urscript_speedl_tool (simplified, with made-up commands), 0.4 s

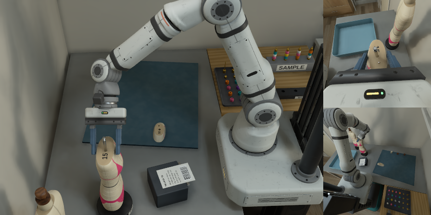R -161 855 704, 0 71 -71, -100 0 0, 57. Base. Camera 1153, 0 70 72, 100 0 0

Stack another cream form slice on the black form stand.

speedl(in_tool([0.000, 0.000, -0.003, 0.00, 0.01, 0.00]), a=5)
rq_move(90)
set_base([0.000, 0.000, 0.000])
